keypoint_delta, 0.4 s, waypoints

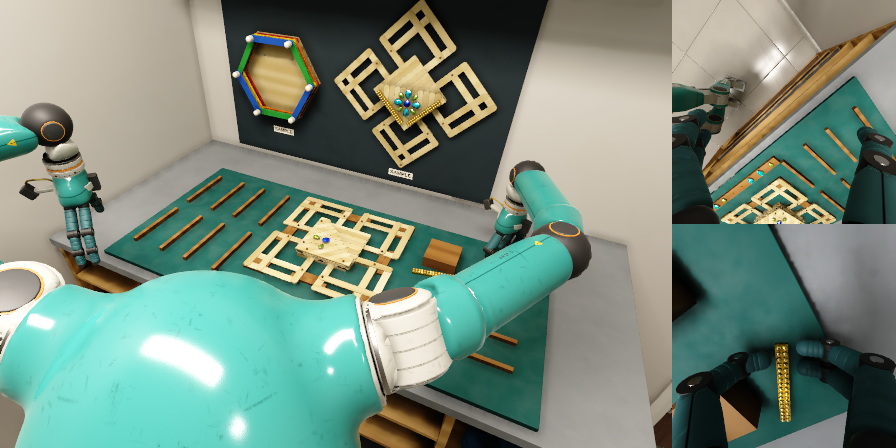R 431 688 792, -1 100 3, 81 -1 59, 24, tips 0 -21 130, 12 20 131, -12 20 130. L -477 525 650, 0 100 1, -31 -1 95, 126, tips 0 88 138, 12 -86 139, -12 -87 139. Base. Camera 1507, 1 60 80, 100 -2 0

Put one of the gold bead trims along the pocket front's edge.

R500505500496501497504500503t500499500i500500500m500500500 Lt500500500i500500500m500500500 B500500500
